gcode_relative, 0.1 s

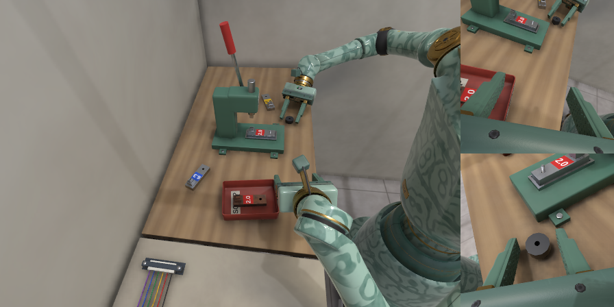R 512 -221 20, 21 83 -52, 97 -25 -1, 47. L 475 136 133, 20 -81 -54, -97 -24 0, 80. Base. Camera 505 524 645, 21 -64 -74, -97 -24 -7

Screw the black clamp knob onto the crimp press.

G4 P0
